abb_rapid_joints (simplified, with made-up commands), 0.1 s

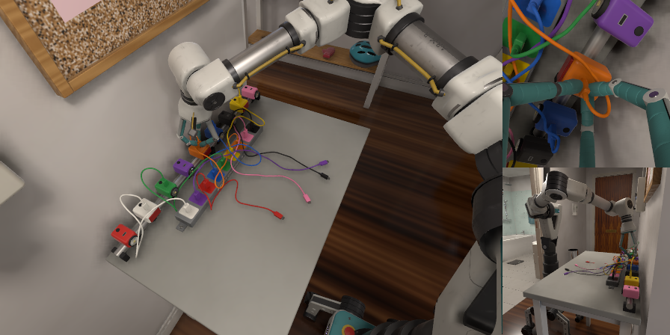R joints 113 38 -116 98 87 -71 60, 706 -212 87, 23 -9 -97, 97 1 23, 2, tips 0 -10 195, 2 5 199, -5 5 199. Torso joints 280. Base. Camera 277 201 681, 32 -53 -79, -88 -47 -4
MoveAbsJ [112.6,37.7,-115.7,97.8,86.8,-70.9,59.7], v10, fine, tool0;
g_MoveTo 1.9;
Set_thumb [0.0,-10.2,195.3];
Set_index [2.0,4.7,198.6];
Set_middle [-4.9,4.5,198.8];
Set_torso [279.6];
Set_base [0.0,0.0,0.0];

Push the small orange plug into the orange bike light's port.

MoveAbsJ [112.7,37.4,-115.4,97.0,87.7,-71.5,58.9], v40, fine, tool0;
g_MoveTo 19.1;
Set_thumb [0.0,-17.2,200.3];
Set_index [15.0,8.7,199.6];
Set_middle [-14.9,8.5,199.8];
Set_base [0.1,0.0,0.0];
